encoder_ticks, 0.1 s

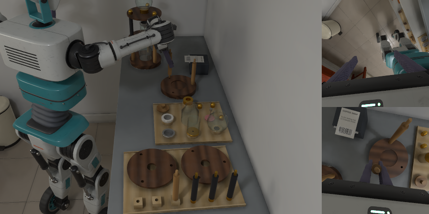R joints 103 40 -116 83 -98 78 -76, 578 -340 124, 17 -30 -94, -87 -50 0, 21. L joints 129 58 -97 116 -46 111 -115, 284 250 345, -26 0 -97, 0 -100 0, 128. Torso joints 397. Base. Camera -743 -934 984, 70 35 -63, 45 -89 0
3214,2504,727,2987,929,2933,1180,21,3515,2707,940,3366,1527,3308,737,128,397,0,0,2048

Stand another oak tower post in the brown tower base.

3203,2502,724,2986,921,2922,1186,13,3515,2706,940,3366,1527,3308,736,128,397,0,0,2048
